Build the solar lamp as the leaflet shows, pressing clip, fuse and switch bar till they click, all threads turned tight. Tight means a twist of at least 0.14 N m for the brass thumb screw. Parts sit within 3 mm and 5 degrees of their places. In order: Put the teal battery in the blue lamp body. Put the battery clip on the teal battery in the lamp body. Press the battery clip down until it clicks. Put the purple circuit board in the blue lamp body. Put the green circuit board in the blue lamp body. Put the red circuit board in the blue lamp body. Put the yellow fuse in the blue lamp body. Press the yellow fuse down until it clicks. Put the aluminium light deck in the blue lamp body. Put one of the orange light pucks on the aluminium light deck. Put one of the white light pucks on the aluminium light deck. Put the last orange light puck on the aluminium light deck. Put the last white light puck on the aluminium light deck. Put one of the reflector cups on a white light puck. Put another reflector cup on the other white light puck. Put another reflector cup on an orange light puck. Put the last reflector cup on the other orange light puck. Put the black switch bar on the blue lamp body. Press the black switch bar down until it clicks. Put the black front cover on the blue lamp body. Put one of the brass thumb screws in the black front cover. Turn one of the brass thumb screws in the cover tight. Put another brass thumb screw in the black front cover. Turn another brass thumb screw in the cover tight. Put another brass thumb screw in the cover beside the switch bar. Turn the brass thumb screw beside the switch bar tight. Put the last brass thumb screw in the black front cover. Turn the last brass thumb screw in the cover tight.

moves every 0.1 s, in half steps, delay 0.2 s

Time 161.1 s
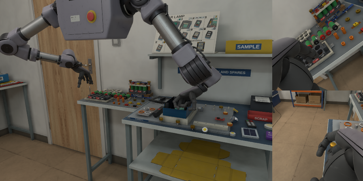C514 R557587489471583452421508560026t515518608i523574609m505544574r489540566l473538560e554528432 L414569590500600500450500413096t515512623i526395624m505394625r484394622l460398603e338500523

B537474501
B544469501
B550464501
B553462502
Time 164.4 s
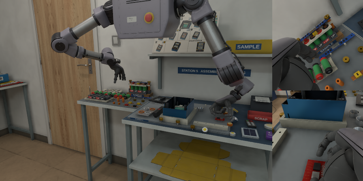C514 R614607515471582451421508560026t515518608i523574609m505544574r489540566l473538560e601537470 L471569616500600500451500413096t515512623i526395624m505394625r484394622l460398603e394500548

R500504500
hold
Rt501505500i500497500
Rt501506500i500495500
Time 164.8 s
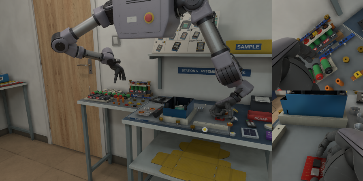C514 R614610514472583451421508560026t515518608i523574609m505544574r489540566l473538560e601538470 L471569616500600500451500413096t515512623i526395624m505394625r484394622l460398603e394500548

hold
Rt500503500i500495500
Ri500495500
Ri500495500
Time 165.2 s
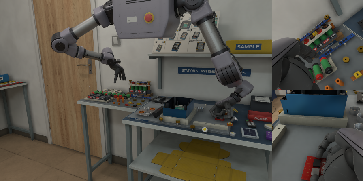C514 R614610514472583451421508560017t516524609i523569609m505544574r489540566l473538560e601538470 L471569616500600500451500413096t515512623i526395624m505394625r484394622l460398603e394500548

Rt500501500i500495500
Rt500499500i500499500
Rt500501499i500498499m500500498r500500499l500500498
Rm500500497r500500497
Rt500504499i500497499m500500497l500500497
Rm500500497r500500497
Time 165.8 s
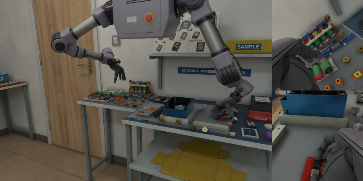C514 R614609514472583451421508560015t516524608i523565609m505544573r489540565l473538558e601538470 L471569616500600500451500413096t515512623i526395624m505394625r484394622l460398603e394500548

Rt500502499m500500497r500501498l500500498
Rr500501498l500501498
hold
R501488503503500499500
R503466508506500496500
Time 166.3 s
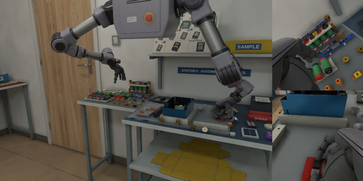C514 R614609514472583451421508560015t516525608i523566610m505544569r489541561l473539555e601538470 L471569616500600500451500413096t515512623i526395624m505394625r484394622l460398603e394500548

R510456516515500492500
R517466524525500485500
R520480532531500482500
R520488536534500481500
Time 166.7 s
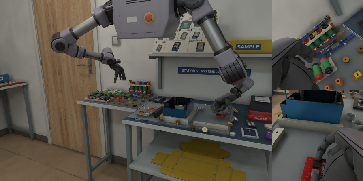C514 R616603518477589460421507561015t516525608i523566610m505544569r489541561l473539555e604534464 L471569616500600500451500413096t515512623i526395624m505394625r484394622l460398603e394500548

R520490536536500482500
R521490535536500480500
R520490532536500480500
R519490534536502482500
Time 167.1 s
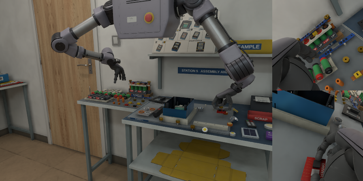C514 R621601526490598483422503562015t516525608i523566610m505544569r489541561l473539555e606530457 L471569616500600500451500413096t515512623i526395624m505394625r484394622l460398603e394500548

R521492535536502482500t500503499i499495498m500500498r500500499l500500499
R521492535536500482500t500502500i500496499m500500499
R521492535535500479500i500496498
R521492535535500479500
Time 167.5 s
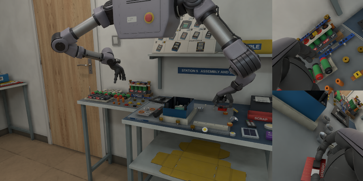C514 R626599534503600508422497562015t515525608i523566610m505544567r488541560l473539554e608525452 L471569616500600500451500413096t515512623i526395624m505394625r484394622l460398603e394500548

R521494535536500480500
R519494534536500482500i500497499
R521494535534500481500l500500501
R521494535534500481500
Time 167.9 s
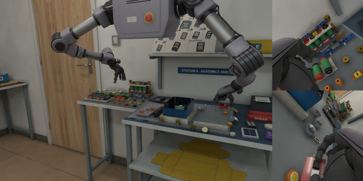C514 R631597543516593533421493561015t515524609i523565609m505544568r488541560l473539554e608523448 L471569616500600500451500413096t515512623i526395624m505394625r484394622l460398603e394500548

R521496535536500480500
R519498534536500482500
R520500536536500482500
R522502537535500479500
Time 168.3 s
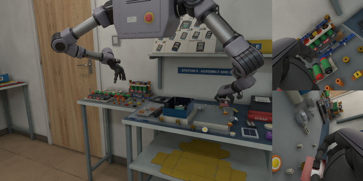C514 R635596551528579554420488559015t515524609i523565610m505544568r488541560l473539555e608524449 L471569616500600500451500413096t515512623i526395624m505394625r484394622l460398603e394500548

R521512535534500481500
R518532531530498484500
R513534524524500487500
R506518514512500493500
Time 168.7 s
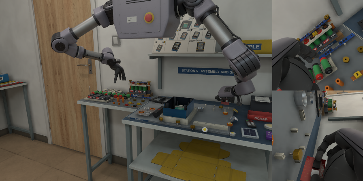C514 R640598558537561570418485556015t515524609i523565610m505544568r488541560l473539555e606528454 L471569616500600500451500413096t515512623i526395624m505394625r484394622l460398603e394500548

hold
hold
hold
hold
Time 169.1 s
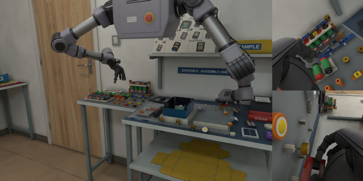C514 R641600560539555574418485555015t515524609i523565610m505544568r488541560l473539555e606530457 L471569616500600500451500413096t515512623i526395624m505394625r484394622l460398603e395500548

hold
R498500499
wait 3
R499500502499500497500
R498502504497502488500
R497504505495504478500
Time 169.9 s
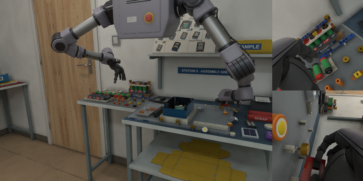C514 R641600560539556573418486555015t515524609i523565610m505544568r488541560l473539555e605530457 L471569616500600500451500413096t515512623i526395624m505394625r484394622l460398603e394500548

hold
R499500502499502493500
hold
R500500500
